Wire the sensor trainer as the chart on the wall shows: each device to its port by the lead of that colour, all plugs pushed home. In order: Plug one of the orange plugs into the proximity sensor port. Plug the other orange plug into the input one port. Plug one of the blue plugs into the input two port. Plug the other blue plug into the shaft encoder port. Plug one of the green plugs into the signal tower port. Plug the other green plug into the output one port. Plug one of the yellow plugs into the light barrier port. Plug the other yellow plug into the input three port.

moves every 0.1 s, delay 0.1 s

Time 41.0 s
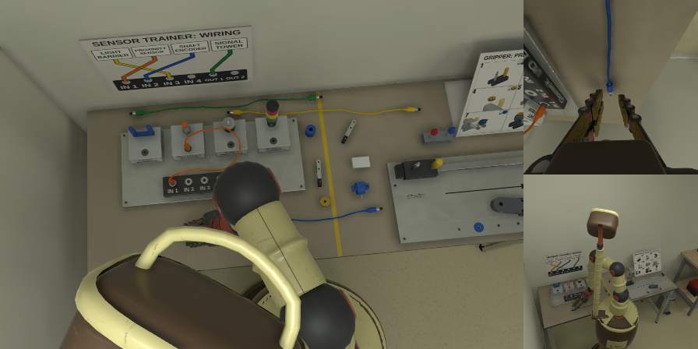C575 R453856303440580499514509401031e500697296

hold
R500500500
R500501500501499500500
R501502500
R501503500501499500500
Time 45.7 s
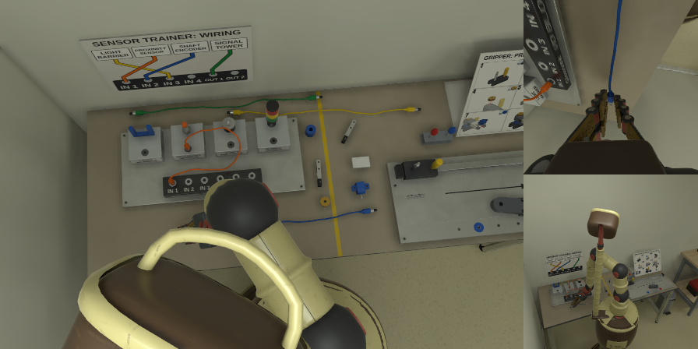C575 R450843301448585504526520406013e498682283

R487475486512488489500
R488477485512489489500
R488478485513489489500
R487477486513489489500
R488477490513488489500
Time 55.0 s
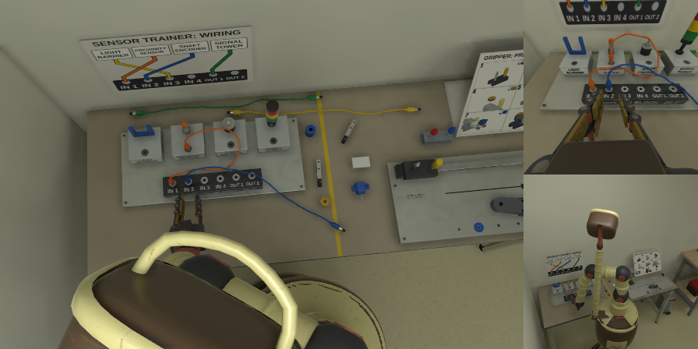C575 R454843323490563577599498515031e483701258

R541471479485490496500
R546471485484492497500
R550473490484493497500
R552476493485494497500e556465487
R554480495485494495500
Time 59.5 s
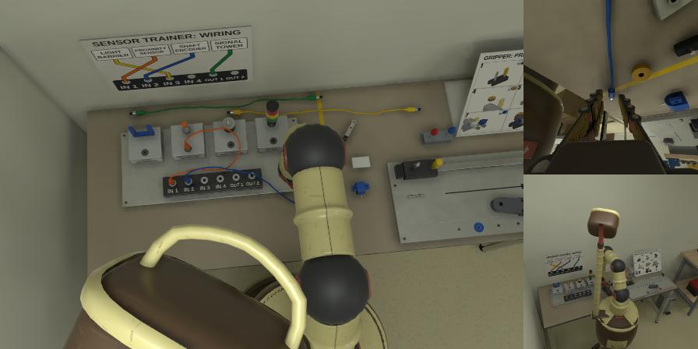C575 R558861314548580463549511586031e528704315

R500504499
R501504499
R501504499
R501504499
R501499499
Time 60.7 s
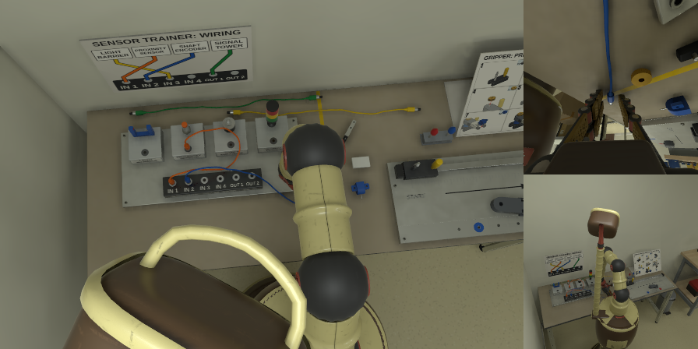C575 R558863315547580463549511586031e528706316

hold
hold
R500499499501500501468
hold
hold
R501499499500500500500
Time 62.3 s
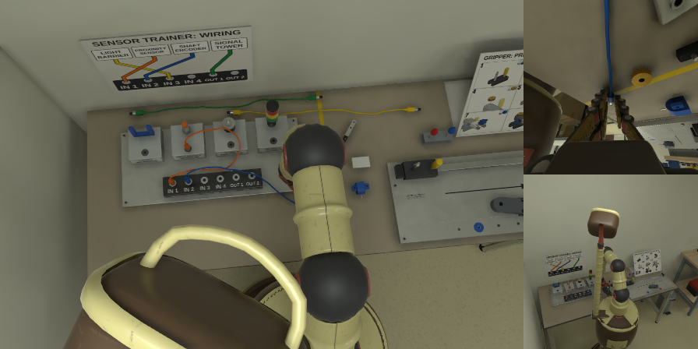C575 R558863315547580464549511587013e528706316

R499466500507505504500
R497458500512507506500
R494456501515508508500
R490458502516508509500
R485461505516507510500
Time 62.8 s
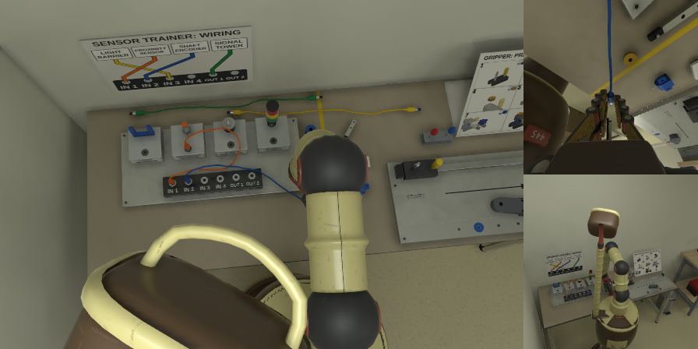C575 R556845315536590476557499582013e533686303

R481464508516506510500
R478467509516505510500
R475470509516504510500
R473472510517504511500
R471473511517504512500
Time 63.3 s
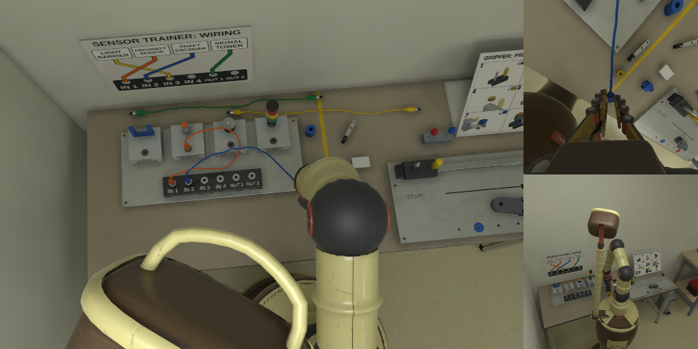C575 R545828319518598502565486575013e534665280

R470474511517503512500
R470475511516503512500
R470476512516503513500
R469476514516503514500
R469477517516502514500
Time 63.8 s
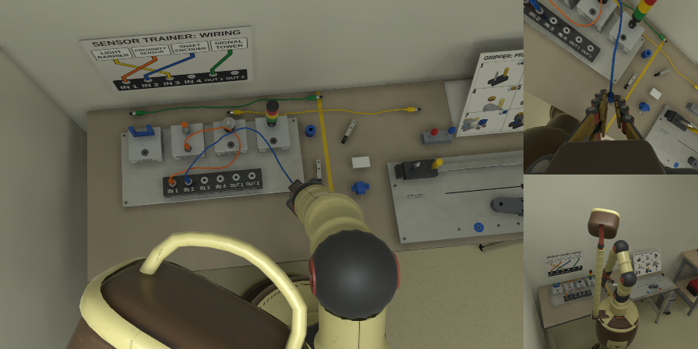C575 R529816326499595530573480565013e534656262

R468478520516502514500
R468479523515503514500
R468480527515503515500
R468482532515503515500
R468485538514503516500
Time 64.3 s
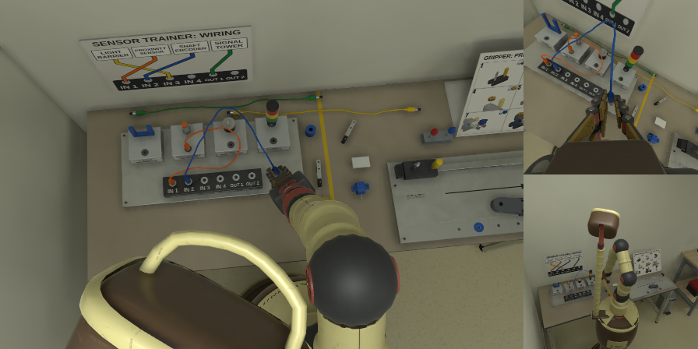C575 R513805338480581555581482556013e533653260

R467491542513503516500
R465501544512502515500
R465515540509501514500
R467530532506501513500
R471542522503501510500
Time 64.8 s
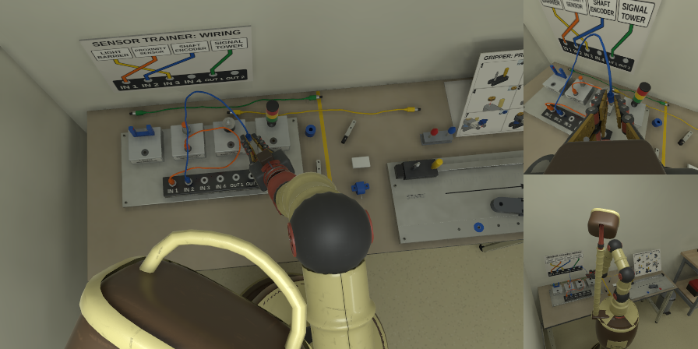C575 R496806359465563570587493550013e528662275

R476550513501501507500
R479552508
R482552506
R486547504
R491538502
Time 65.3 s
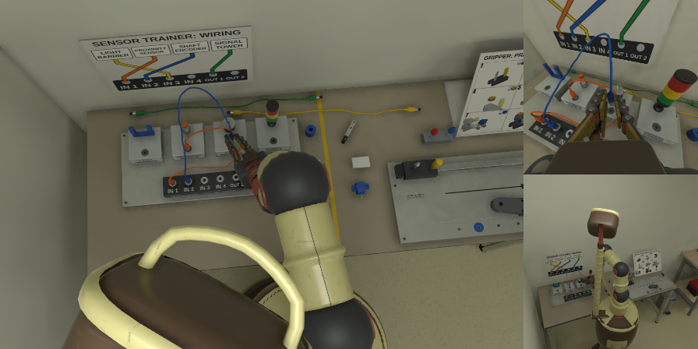C575 R484832366461558571587500548013e518686297

R496525500
R500511499
hold
hold
hold
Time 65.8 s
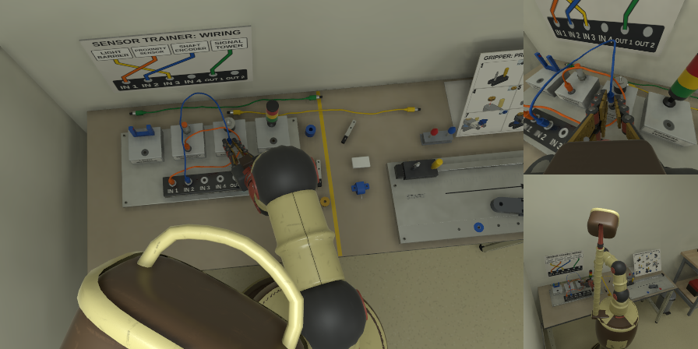C575 R483840367461558571587500549013e515697303

R500499499
hold
hold
R500498498500500501500
hold
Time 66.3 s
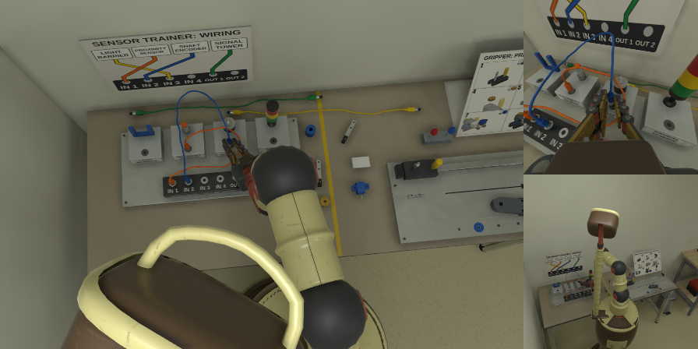C575 R483841367461559571587500549013e515697303

hold
R501498499
hold
R501498500
R502499501499500500500
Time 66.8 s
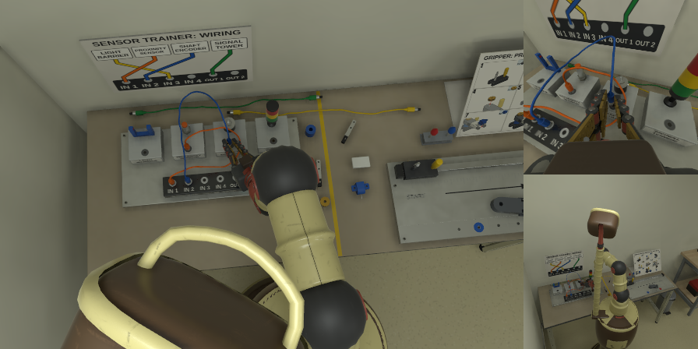C575 R483841367460558571587500549013e515697303

R503500503
R503501502499501500500
R502502500
R501503499
R501504498
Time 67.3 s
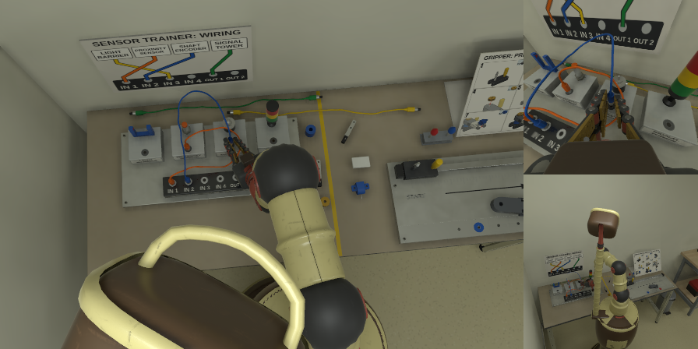C575 R483842368461560570588501548013e516698303

R501504498
R501503498
R501503499
R501505498
R501506498
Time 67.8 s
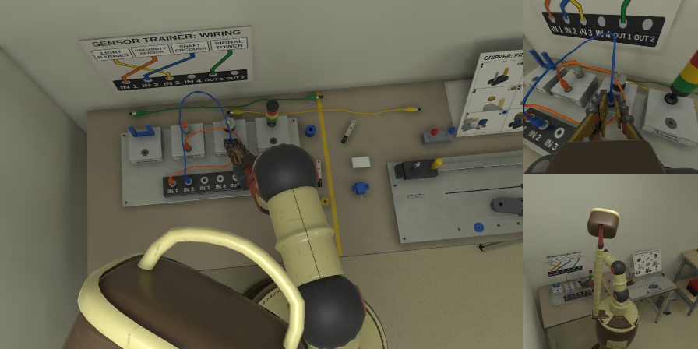C575 R483844368461559571588501548013e515700305

R501507498
R501508497
R501509497
R501511496
R501509496
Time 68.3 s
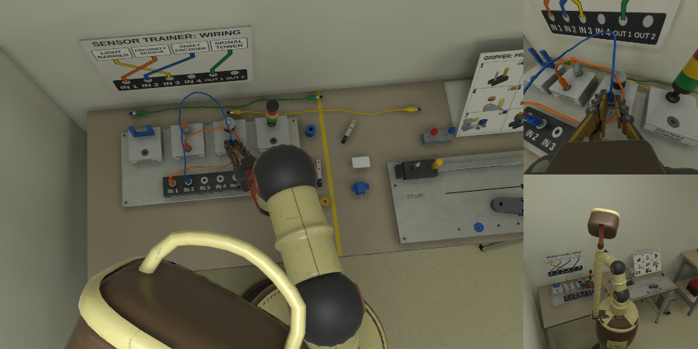C575 R483846368460558571588501548013e515703306

R502511495
R502513494
R501498499500500500500
hold
hold
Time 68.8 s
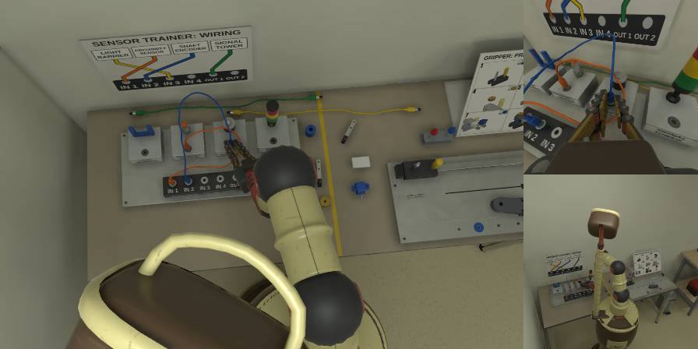C575 R483846368460556572588501548013e515705306

R501498499
hold
hold
R501502498
R501505497
R501504498
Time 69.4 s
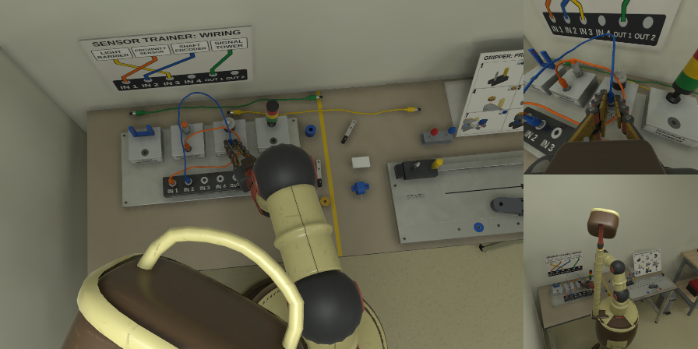C575 R483846368460556572588501548013e515704306

R501501499
hold
hold
R501498499500500500500
hold
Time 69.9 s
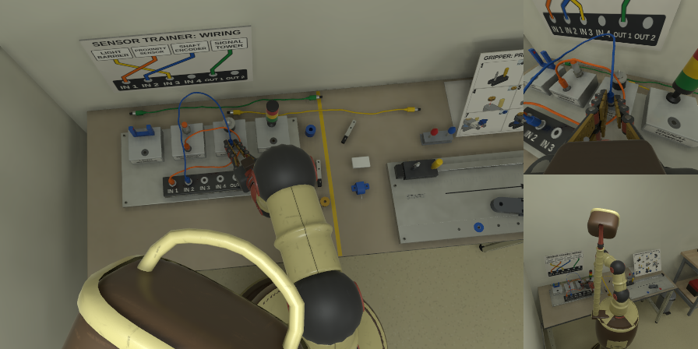C575 R483846368460556572588501548013e515704306

hold
hold
R501498498
hold
hold
hold
R501498498500500500510
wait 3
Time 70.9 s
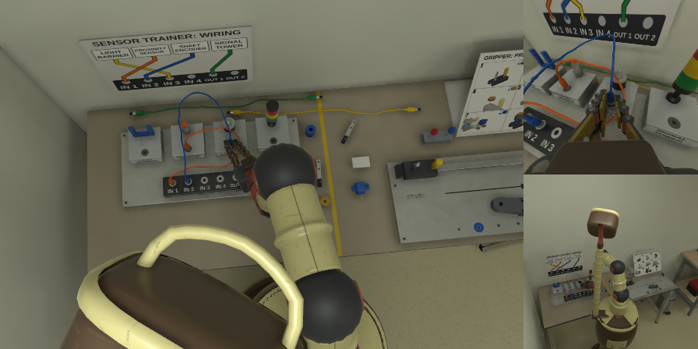C575 R483846368460556572588501548013e515704306

hold
hold
hold
R503492494499500500500
R508483486
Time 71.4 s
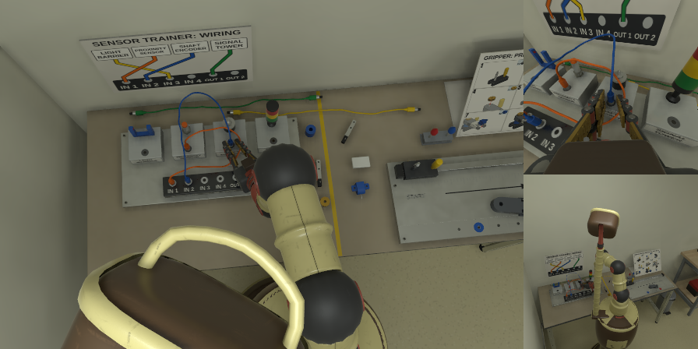C575 R483846368460556572588501548023e515704306

R513472477
R517465469
R519460465
R519459463
R513456466500501501500
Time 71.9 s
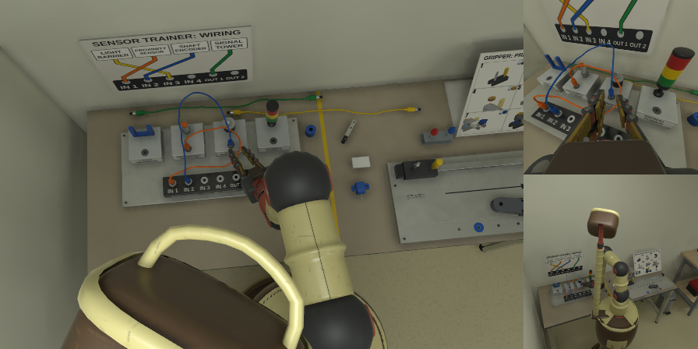C575 R490833356460557572588501548023e521690297

R503453471499503503500
R485455483498505506500
R467463497496506509500
R456472511492507509500
R454479517488508509500
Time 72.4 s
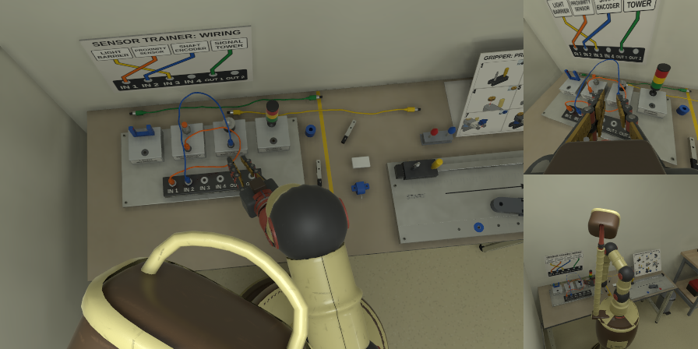C575 R487812344460556572590509542023e520670279

R458483518485509507500
R464486515484509505500
R467486513483508503500
R468488512482507500500
R470488511484505498500
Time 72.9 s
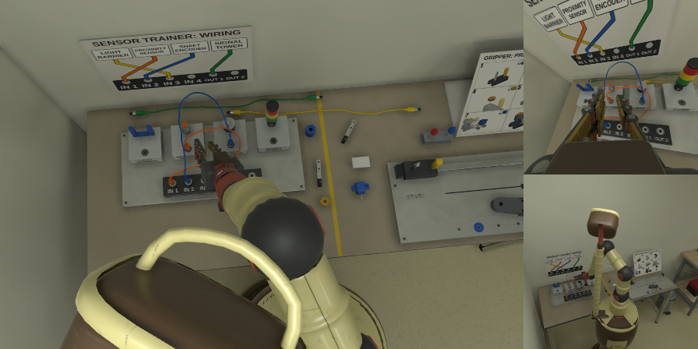C575 R466804353464570562593528523023e512661273

R474490509486503497500
R479491508488501496500
R480492508488501497500
R479493508488503498500
R478494509488505498500
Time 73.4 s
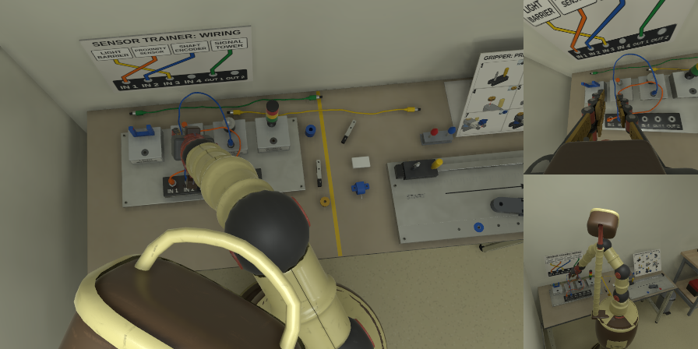C575 R452800359472585544596527510023e507658275

R477495510487507499500
R477496512486510500500
R478498514486513502500
R479501515487514504500
R481504515488515506500
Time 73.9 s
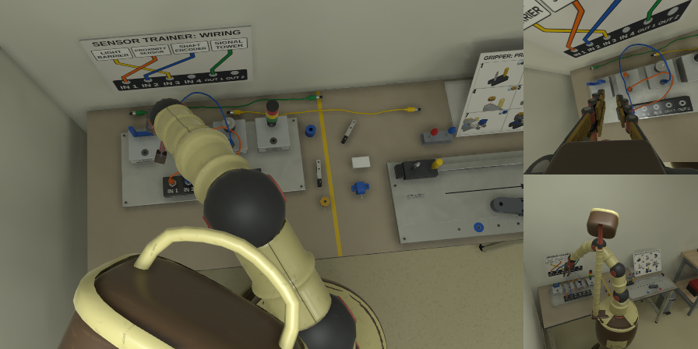C575 R440799365478594526596526489023e500662283

R482505516490516507500
R484507517492516507500
R485509518494517508500
R486511518495517508500
R488513518495517508500
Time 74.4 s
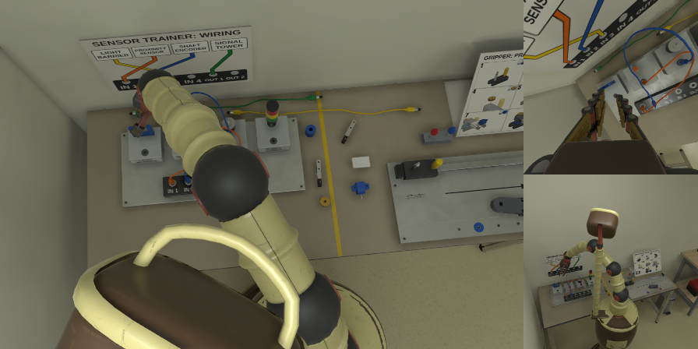C575 R431803374473595516585531458023e495671294

R489514518495517508500
R490516517494518508500
R489518516494518508500
R489519516494517508500
R490521515494517508500
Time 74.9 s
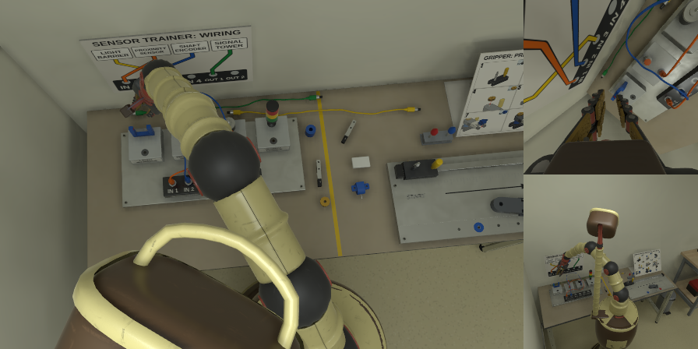C575 R424811384466593514564534431023e492682303

R490523514493517508500
R491526512493517508500
R491527511493517508500
R491529510492516508500
R491532509492516508500
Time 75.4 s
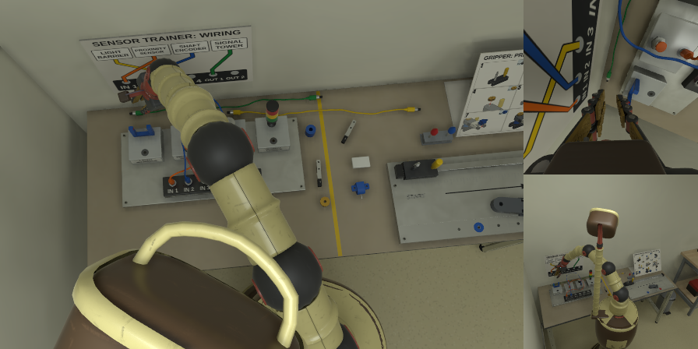C575 R418824392458590513535530411023e489695312

R491535508492516507500
R490538507492517507500
R489540508494515507500
R489544509496511507500
R491540508498507505500
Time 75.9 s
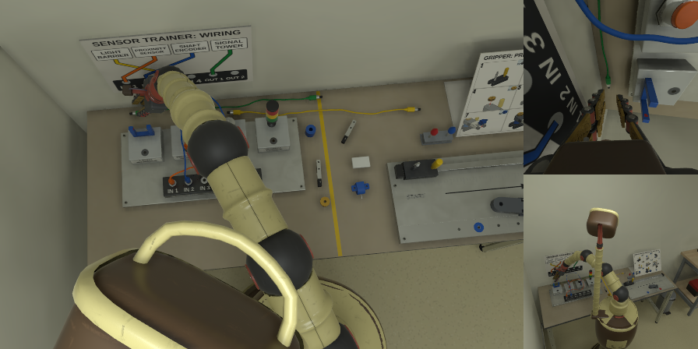C575 R412843397451586513506518402023e486714320

R493532506
R495517503
R499506500
R501499498
hold
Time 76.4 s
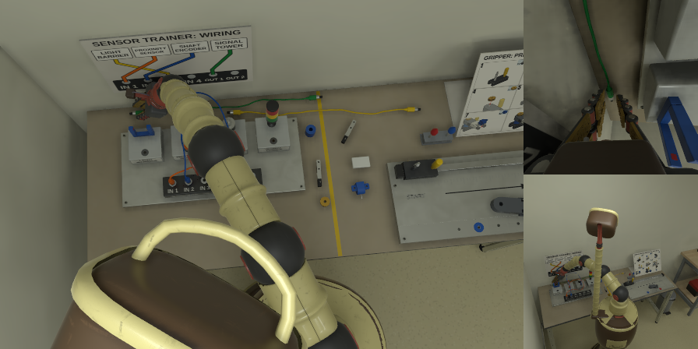C575 R408858401448584514499515401023e484729323

hold
hold
hold
R501497498
hold
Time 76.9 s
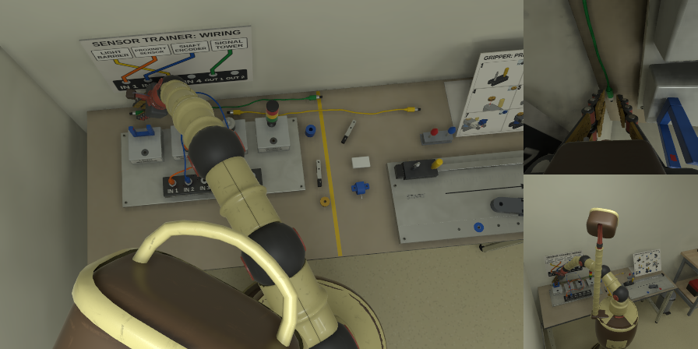C575 R409858401448584514499516401023e484729323

hold
hold
hold
R500500500501500501500
R499501501
R498502502501500501500
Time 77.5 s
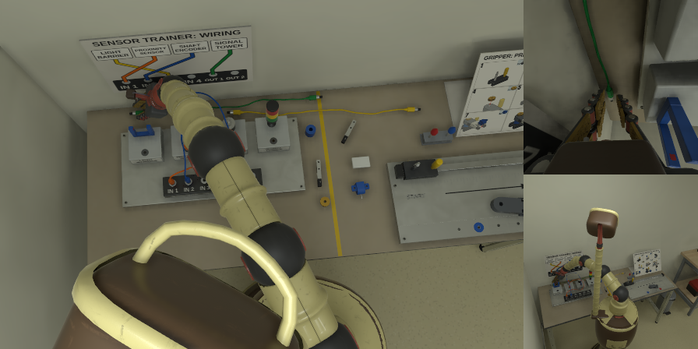C575 R408858401448584514499516401023e484729323

R498501502
R499502500
R501503499
R501503498
R501503498
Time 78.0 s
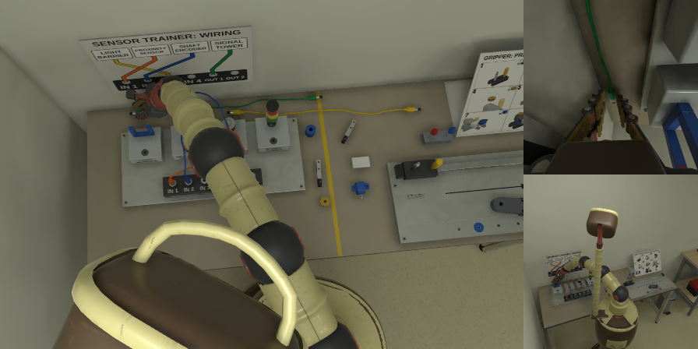C575 R407860402447584515499517401023e484732323

R501503498
R501503498
R501503498
R501503498
R501498498
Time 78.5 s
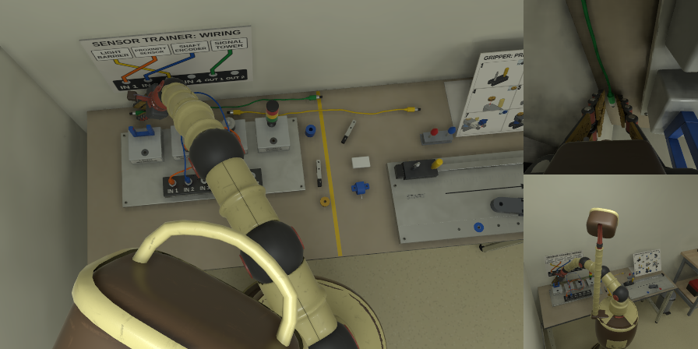C575 R407862402447584515499517402023e484734324

hold
hold
hold
hold
hold
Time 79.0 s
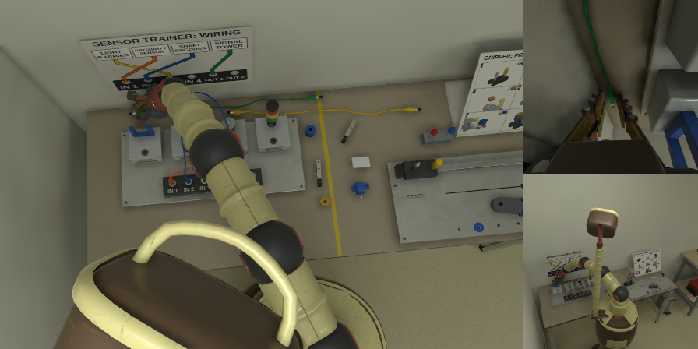C575 R407862402447584515499517401023e484734324

hold
hold
hold
R501499498500500500476
hold
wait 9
